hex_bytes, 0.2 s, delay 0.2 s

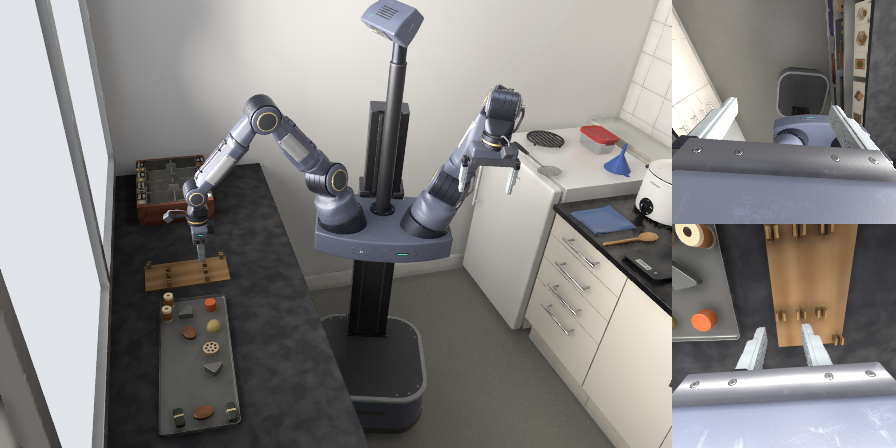R -376 1132 1492, 0 100 0, -29 0 96, 41. L 418 731 1286, 0 100 0, -100 0 2, 110. Base. Camera 1248, 3 56 83, 100 -5 0

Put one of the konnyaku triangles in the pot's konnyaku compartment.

81852B84D8008008009F8800800800800800800000800800800
